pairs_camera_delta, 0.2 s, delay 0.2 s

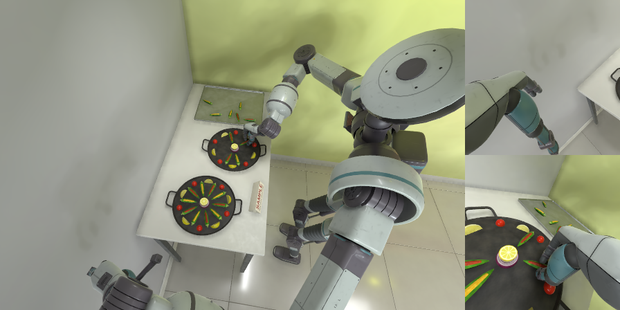R 88 -85 1325, -15 59 79, -39 -77 50, 3, tips 21 42 153, 24 76 155, 9 54 86. L -325 377 670, -3 57 82, 93 32 -19, 119, tips 21 13 152, 30 -130 154, 6 -130 154. Base. Camera 1925, 3 -57 -82

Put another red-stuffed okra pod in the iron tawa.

R: position x=+0 y=+0 z=+1 rotation rx=+0.1 ry=+0.0 rz=+0.0 grip=+3 thumb thumb_x=+0 thumb_y=-2 thumb_z=+0 index index_x=+0 index_y=+2 index_z=+0 middle middle_x=+0 middle_y=+0 middle_z=+1 | L: position x=+0 y=+0 z=+0 | base forward=+0 left=+0 turn_left=+0.0
